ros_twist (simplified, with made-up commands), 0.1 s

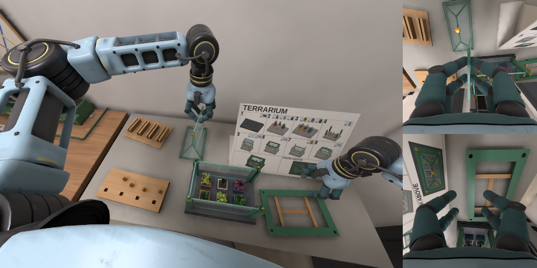R 385 -318 120, 1 0 -100, -97 -24 -1, 46, tips 19 -31 131, 19 31 131, -19 30 131, -19 -30 131. L 462 110 274, 0 2 -100, 1 -100 -2, 0, tips 19 5 130, 19 -8 130, -19 -8 130, -19 5 130. Base. Head 15 53. Camera 126 18 635, 58 15 -80, 26 -97 0

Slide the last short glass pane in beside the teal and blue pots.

right_twist: {linear: {x: 0.000, y: 0.000, z: 0.000}, angular: {x: 0.00, y: 0.00, z: 0.00}}
right_gripper: {position: 0.045}
right_thumb: {thumb_x: 0.000, thumb_y: 0.000, thumb_z: 0.000}
right_index: {index_x: 0.000, index_y: 0.000, index_z: 0.000}
right_middle: {middle_x: 0.000, middle_y: 0.000, middle_z: 0.000}
right_ring: {ring_x: 0.000, ring_y: 0.000, ring_z: 0.000}
left_twist: {linear: {x: -0.112, y: -0.216, z: 0.039}, angular: {x: -0.01, y: -0.01, z: 0.10}}
left_gripper: {position: 0.000}
left_thumb: {thumb_x: 0.000, thumb_y: 0.000, thumb_z: 0.000}
left_index: {index_x: 0.000, index_y: 0.000, index_z: 0.000}
left_middle: {middle_x: 0.000, middle_y: 0.000, middle_z: 0.000}
left_ring: {ring_x: 0.000, ring_y: 0.000, ring_z: 0.000}
cmd_vel: {linear: {x: 0.000, y: 0.000}, angular: {z: 0.00}}
head: {pan: 0.00, tilt: 0.00}
